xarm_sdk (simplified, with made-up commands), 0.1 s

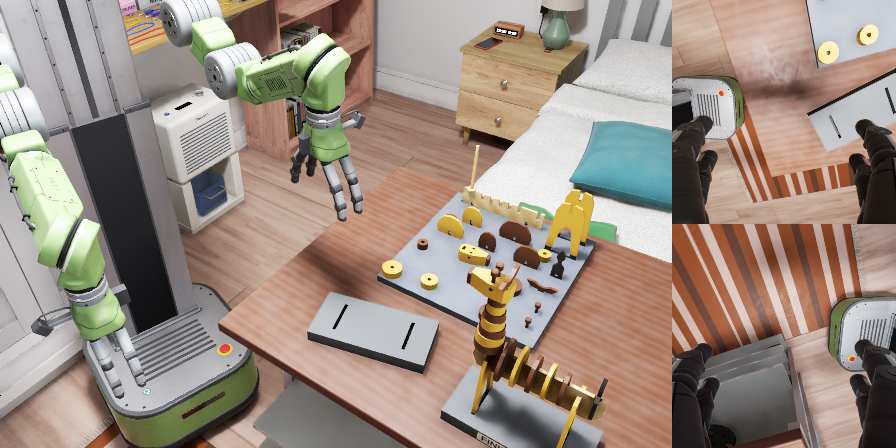R 571 -207 75, -3 0 -100, -100 1 3, 126, tips 18 -74 147, 18 74 147, -18 74 147, -18 -74 147. L 575 236 221, -3 0 -100, 100 2 -3, 126, tips 18 74 147, 18 -74 147, -18 -74 147, -18 74 147. Base. Camera 1326 -271 855, -64 45 -62, 59 80 -3
right.set_servo_cartesian([570.9, -207.2, 75.1, 178.3, -0.1, -90.6])
right.set_gripper_position(850)
right.move_thumb(18.4, -73.9, 146.7)
right.move_index(18.4, 73.7, 146.7)
right.move_middle(-18.4, 73.7, 146.7)
right.move_ring(-18.4, -73.7, 146.7)
left.set_servo_cartesian([575.2, 236.4, 220.5, -178.5, -0.1, 91.0])
left.set_gripper_position(850)
left.move_thumb(18.4, 74.0, 146.6)
left.move_index(18.4, -74.0, 146.6)
left.move_middle(-18.4, -74.0, 146.5)
left.move_ring(-18.4, 74.1, 146.5)
base.move(0.0, 0.0, 0.0)

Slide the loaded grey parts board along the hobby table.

right.set_servo_cartesian([570.8, -207.0, 75.3, 178.3, -0.1, -90.6])
left.set_servo_cartesian([576.4, 235.6, 220.8, -178.6, 0.0, 90.0])
